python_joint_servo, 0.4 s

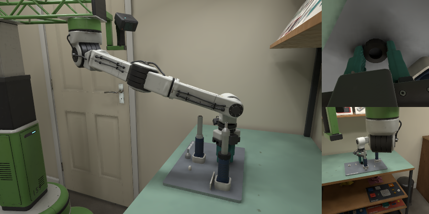R joints 43 78 -104 42 -88 72 -117, 931 -194 27, 0 0 -100, -89 -46 0, 37. Torso joints 479. Base. Camera 733 -966 415, -7 97 -22, 100 7 -1
arm.servo_j([0.755, 1.361, -1.817, 0.737, -1.535, 1.250, -2.043])
arm.gripper.move(0.037)
torso.move(0.479)
base.move(0.000, 0.000, 0.000)

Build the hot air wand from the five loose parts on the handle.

arm.servo_j([0.802, 1.458, -1.793, 0.852, -1.508, 1.327, -2.053])
arm.gripper.move(0.031)
